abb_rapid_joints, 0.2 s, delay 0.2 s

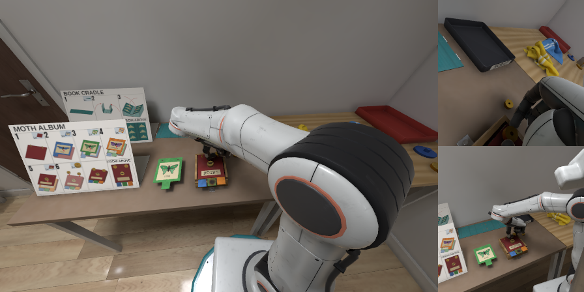R joints -40 6 110 -64 91 88, 493 191 59, 0 0 -100, 47 -88 0, 10, tips 25 43 155, 25 87 156, 9 62 91, -14 59 81, -32 58 73. Torso joints 304. Base. Camera 22 162 594, 71 4 -70, 6 -100 0
MoveAbsJ [-40.4,5.5,110.2,-64.4,91.3,88.3], vmax, fine, tool0;
g_MoveTo 10.5;
Set_thumb [25.1,43.2,154.8];
Set_index [25.0,87.4,156.0];
Set_middle [9.2,62.5,90.5];
Set_ring [-14.4,59.0,80.8];
Set_little [-31.6,58.3,73.4];
Set_torso [304.1];
Set_base [0.0,0.0,0.0];

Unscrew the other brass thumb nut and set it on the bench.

MoveAbsJ [-35.0,21.5,89.4,-63.4,125.3,105.6], vmax, fine, tool0;
g_MoveTo 12.8;
Set_thumb [25.0,42.1,153.8];
Set_index [25.0,89.3,155.0];
Set_middle [9.2,63.1,90.3];
Set_ring [-14.5,59.1,80.8];
Set_little [-31.1,58.2,73.6];
Set_base [0.1,0.1,0.0];
